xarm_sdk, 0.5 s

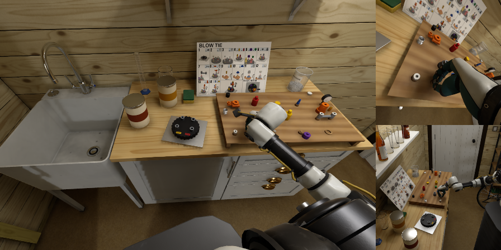R 412 -461 978, 0 0 -100, 82 -57 0, 8, tips 15 35 124, 24 58 126, 6 59 126, -10 40 63, -21 40 57. Base. Head -21 48. Camera 64 -34 1548, 62 -24 -75, -36 -93 0
arm.set_servo_cartesian([412.3, -460.8, 977.6, 179.9, -0.2, 55.2])
arm.set_gripper_position(73)
arm.move_thumb(14.6, 35.1, 124.0)
arm.move_index(24.0, 57.9, 125.6)
arm.move_middle(5.9, 58.8, 125.5)
arm.move_ring(-9.7, 40.3, 62.9)
arm.move_little(-20.9, 39.5, 56.8)
base.move(0.0, 0.0, 0.0)
head.move(-21.0, 48.1)

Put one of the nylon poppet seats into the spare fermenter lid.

arm.set_servo_cartesian([411.8, -460.4, 1010.8, 179.9, -0.2, 55.2])
arm.set_gripper_position(0)
arm.move_thumb(16.8, 44.7, 120.9)
arm.move_index(22.9, 50.9, 123.5)
arm.move_middle(6.0, 52.5, 123.1)
arm.move_ring(-9.6, 40.3, 58.0)
arm.move_little(-20.9, 40.1, 53.3)
base.move(0.0, -0.1, 0.0)
